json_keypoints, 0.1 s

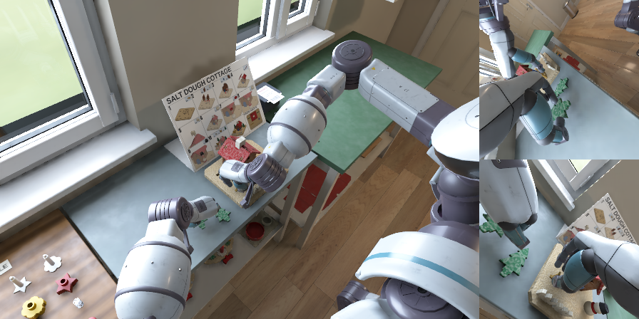R 636 51 66, 8 -27 -96, 99 9 5, 20, tips 21 38 153, 30 78 154, 5 79 154. L 642 224 35, 37 -2 -93, 13 99 3, 21, tips 24 -29 133, 25 -87 135, 9 -55 82. Base. Camera 226 533 926, 42 -50 -75, -72 -69 6
{"right": {"points": [626.9, 83.9, 181.3, 615.9, 49.6, 65.1, 656.0, 53.4, 67.2], "thumb": [21.4, 37.7, 153.5], "index": [30.0, 78.3, 154.3], "middle": [5.4, 78.7, 154.1]}, "left": {"points": [597.8, 225.8, 146.8, 644.5, 244.1, 35.9, 639.3, 203.1, 34.6], "thumb": [24.2, -28.9, 133.4], "index": [25.1, -86.7, 135.5], "middle": [8.8, -54.6, 82.1]}, "base": [0.0, 0.0, 0.000]}

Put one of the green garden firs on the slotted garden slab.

{"right": {"points": [643.3, 90.1, 200.1, 625.0, 66.3, 82.2, 665.3, 67.8, 82.6], "thumb": [22.0, 37.3, 153.3], "index": [30.0, 79.2, 154.9], "middle": [5.4, 78.9, 154.4]}, "left": {"points": [592.7, 228.4, 149.6, 652.4, 236.2, 44.9, 646.6, 210.6, 43.0], "thumb": [24.2, -30.9, 132.4], "index": [26.1, -82.7, 133.5], "middle": [8.8, -54.6, 82.6]}, "base": [0.0, -0.2, 0.000]}
